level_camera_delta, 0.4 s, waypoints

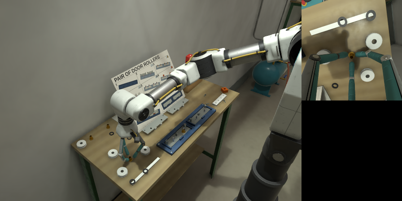R -100 773 643, 0 100 0, -100 0 -5, 23, tips 0 -18 200, 16 9 199, -15 9 199. Base. Camera 801, -1 60 80, 100 1 0

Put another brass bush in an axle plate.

R500513500501500500501t500500500i500500500m500500500
